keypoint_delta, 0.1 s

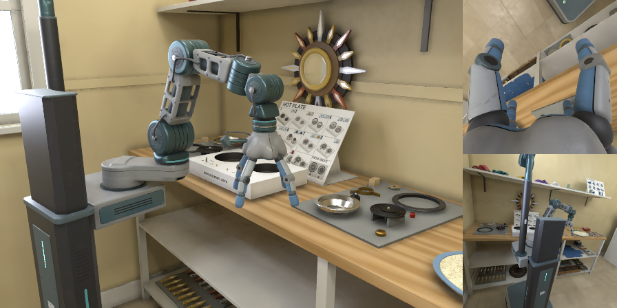R 78 359 1003, 0 100 0, 69 0 73, 160, tips 0 -93 158, 93 0 158, 0 93 158, -93 0 158. Base. Camera 505, 0 25 97, 100 2 0

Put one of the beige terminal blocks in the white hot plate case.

R500499501t500500500m500500500r500500500 B502500570
